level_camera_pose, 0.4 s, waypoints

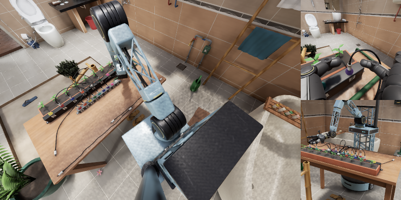R -307 711 870, -25 27 93, 97 1 25, 50, tips 0 -38 159, 30 125 157, 0 36 160, -30 120 162. Base. Camera 831, 0 87 49, 100 0 0
R423678467475527593597501525050t500500500i500500500m500500500r500500500 B500500500

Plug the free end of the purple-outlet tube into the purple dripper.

R433664449483535592598496520050t500500499m500499500r500505495
